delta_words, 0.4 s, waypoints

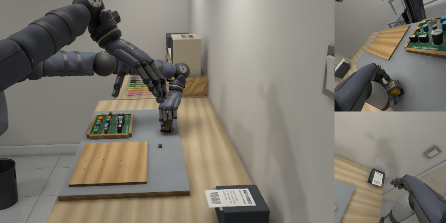R -72 247 814, 0 100 0, 96 0 -27, 96, tips 15 -12 123, 21 106 124, 4 106 125, -13 107 122, -28 104 102. L -11 533 1337, 1 100 0, 46 0 89, 20, tips 15 -22 125, 15 -70 126, 6 -43 74, -10 -40 66, -21 -39 60. Camera 585, -1 34 94, 100 2 0

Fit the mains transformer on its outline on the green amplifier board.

R right 0 L up 6 tipaway 0 close 17t502474492i504528491m500500495r500500495l501499495
